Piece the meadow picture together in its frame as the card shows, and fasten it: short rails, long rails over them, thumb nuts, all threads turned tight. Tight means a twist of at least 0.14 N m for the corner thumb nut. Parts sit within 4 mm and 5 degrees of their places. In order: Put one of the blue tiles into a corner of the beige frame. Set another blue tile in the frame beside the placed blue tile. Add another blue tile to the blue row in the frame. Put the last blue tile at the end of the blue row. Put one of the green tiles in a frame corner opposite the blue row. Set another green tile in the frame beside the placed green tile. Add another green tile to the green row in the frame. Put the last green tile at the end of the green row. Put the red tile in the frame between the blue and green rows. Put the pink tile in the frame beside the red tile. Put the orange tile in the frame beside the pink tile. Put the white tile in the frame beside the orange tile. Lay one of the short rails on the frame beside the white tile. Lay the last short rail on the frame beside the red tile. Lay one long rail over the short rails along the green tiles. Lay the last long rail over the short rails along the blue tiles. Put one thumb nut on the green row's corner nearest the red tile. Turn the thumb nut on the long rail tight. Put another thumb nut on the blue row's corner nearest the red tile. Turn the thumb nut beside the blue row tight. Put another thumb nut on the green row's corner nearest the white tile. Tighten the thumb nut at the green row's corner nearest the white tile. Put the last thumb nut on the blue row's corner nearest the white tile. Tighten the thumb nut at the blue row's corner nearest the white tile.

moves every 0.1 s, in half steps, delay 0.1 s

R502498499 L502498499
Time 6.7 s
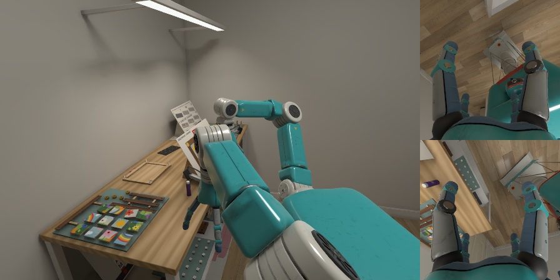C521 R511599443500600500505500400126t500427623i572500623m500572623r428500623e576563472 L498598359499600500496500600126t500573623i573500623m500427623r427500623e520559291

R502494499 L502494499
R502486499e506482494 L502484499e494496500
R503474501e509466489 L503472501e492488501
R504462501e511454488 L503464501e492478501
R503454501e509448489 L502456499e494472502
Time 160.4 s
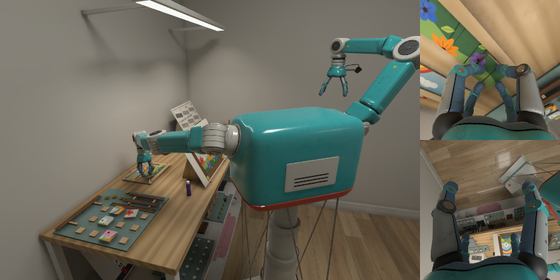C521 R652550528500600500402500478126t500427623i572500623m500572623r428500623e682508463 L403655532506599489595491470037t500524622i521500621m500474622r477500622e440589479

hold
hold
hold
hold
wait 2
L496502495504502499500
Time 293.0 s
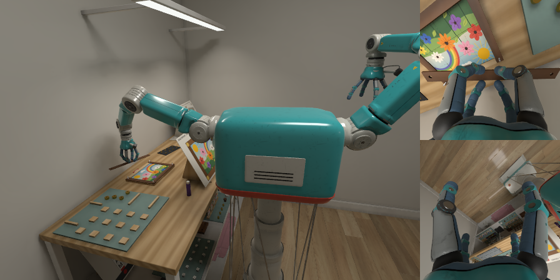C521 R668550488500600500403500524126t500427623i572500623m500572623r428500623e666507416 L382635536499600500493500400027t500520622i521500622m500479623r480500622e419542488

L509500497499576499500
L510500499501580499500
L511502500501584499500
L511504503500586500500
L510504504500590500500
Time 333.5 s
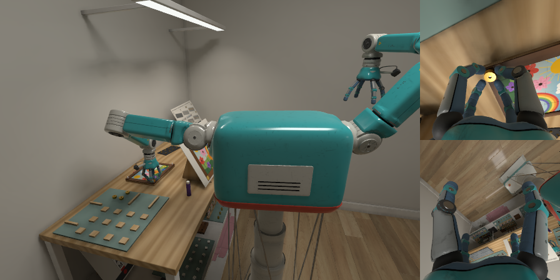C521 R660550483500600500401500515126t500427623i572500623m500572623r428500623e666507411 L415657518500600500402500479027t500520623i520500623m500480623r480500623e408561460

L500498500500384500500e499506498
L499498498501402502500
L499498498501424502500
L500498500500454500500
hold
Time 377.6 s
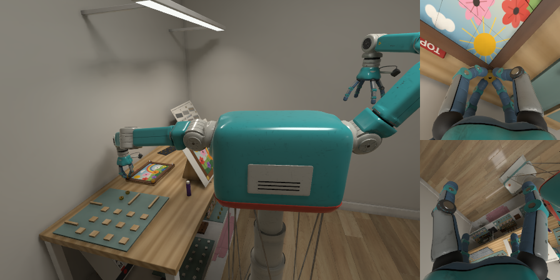C521 R660550483500600500401500515126t500427623i572500623m500572623r428500623e666507411 L375658533500600500583500444016t500515622i515500622m500486622r486500622e412581474

L502496499500538500500i489501495r511501495
Li489501495r511501495
Li489501495r511501494
Li489501495r511501494
Li489501494r511501494
Li489502494r511502494
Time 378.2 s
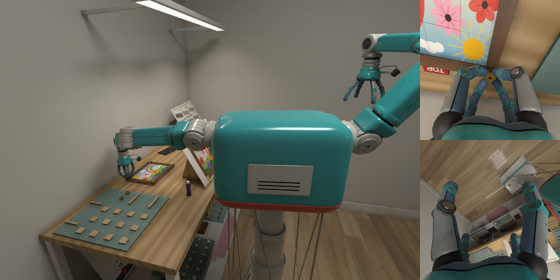C521 R660550483500600500401500515126t500427623i572500623m500572623r428500623e666507411 L375658533500600500561500421016t500515622i515500622m500486622r486500622e411581474

Li489502494r511502494
Li489502495r511502495
Li489502495r511502495
Li489502495m500508496r511502495
Li489502495r511502494
Li489502495r511502494
L500494500500498500500t500497498i494501497m500504498r506501497
L500494500500496500500t500501500i499500500m500501500r500500501
L500496500500470500500t500502500i501500500m500499500r498500500
L502496499500426500500t500502500i502500500m500498500r498500500
L500496497500394500500e501508494
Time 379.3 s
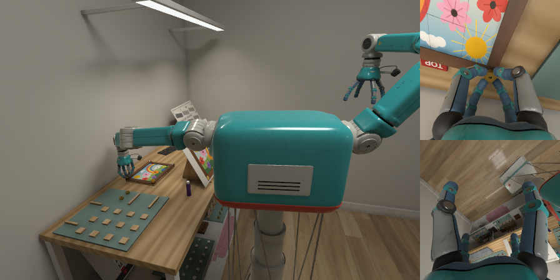C521 R660550483500600500401500515126t500427623i572500623m500572623r428500623e666507411 L375657533500600500574500433019t500517622i516500623m500484622r483500623e412581474

L499498498501384502500
L500500497500384500500t500499500
L502498499500386500500t500500501i502500500m500499500r498500500
L500498500501384502500m500498500
L500498500501384502500t500501500i502500500
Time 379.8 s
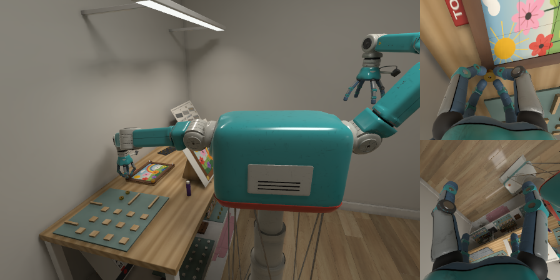C521 R660550483500600500401500515126t500427623i572500623m500572623r428500623e666507411 L375657533500600500595500532021t500517622i518500623m500483622r482500623e411582474

L500498497500384500500t500501500
L500496500500384500500t500502500m500499501r499500500
L500496500498384501500t500502501i501500500m500499501
L499498498498384501500m500498501
L499498498501384502500
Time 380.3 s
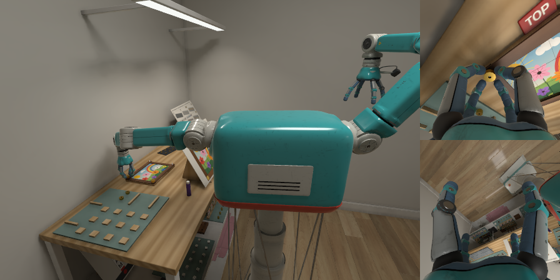C521 R660550483500600500401500515126t500427623i572500623m500572623r428500623e666507411 L375657533500600500516500599025t500520623i520500623m500481623r480500623e411581474

L500496500501384502500
L500496500500384500500
L500498500500384500500
L502498499500384500500
L502498499500384503500
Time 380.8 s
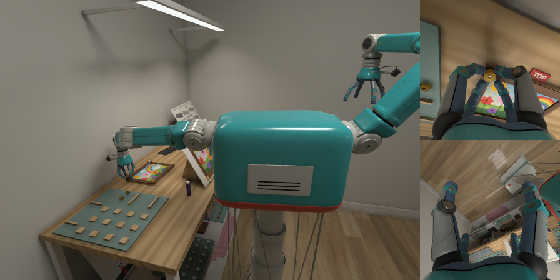C521 R660550483500600500401500515126t500427623i572500623m500572623r428500623e666507411 L375657533500600500420500560027t500520623i520500623m500480623r480500623e411580474

L499498498498384501500
L500498500500384500500
L500498500500384500500
L502498499501382502500
L502498499501384502500
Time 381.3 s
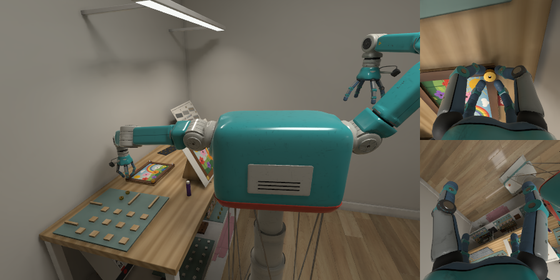C521 R660550483500600500401500515126t500427623i572500623m500572623r428500623e666507411 L375657533500600500409500458027t500520623i520500623m500480623r480500623e412580475

L499498498500384500500
L497496500500384500500
L500498500500384500500
L502498499500396500500
L500498497500418500500
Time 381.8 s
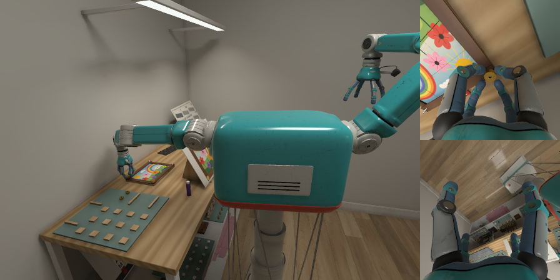C521 R660550483500600500401500515126t500427623i572500623m500572623r428500623e666507411 L375657533500600500493500400027t500520623i520500623m500480623r480500623e411579475

L499496498500448500500
L500496500500478500500
hold
hold
hold
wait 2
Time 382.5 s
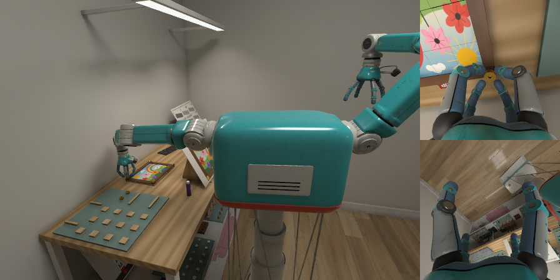C521 R660550483500600500401500515126t500427623i572500623m500572623r428500623e666507411 L375657533500600500525500403027t500520623i520500623m500480623r480500623e411578475

L499500498
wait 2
L500498500
hold
Lt500496500i497500500m500504500r503500500
Lt500495500i496500500r504500500
L500498500500502500500t500495500m500505500
L500498500500508500500t500499499i498500499m500502499r501500499
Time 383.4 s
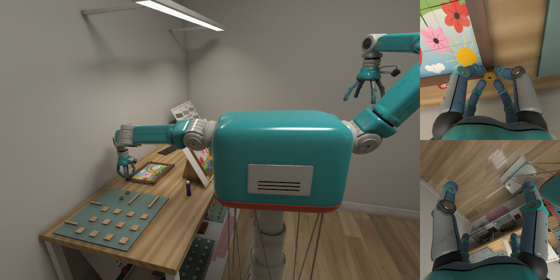C521 R660550483500600500401500515126t500427623i572500623m500572623r428500623e666507411 L375657533500600500525500403022t500517623i518500623m500482623r482500623e412579475

L500498500500518500500t500496497i494500497m500506497r505500497
L500498500500554500500t500492496i489500495m500511495r510500495
L500498500500594500500t500491496i489500495m500512495r512500495
L500498497500612500500m500510495r510500496
L500498497500616500500
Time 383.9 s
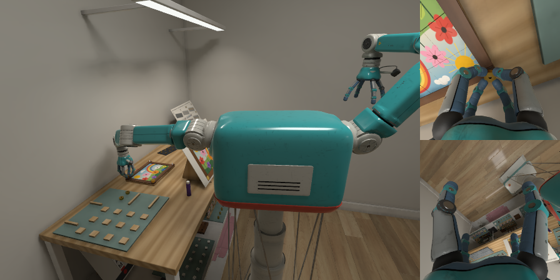C521 R660550483500600500401500515126t500427623i572500623m500572623r428500623e666507411 L375657533500600500485500401016t500515622i515500622m500485622r485500621e412579475

L499498498500616500500
L499498498499616498500
L499498498499616498500
L500498500500616500500
L500498500500616500500
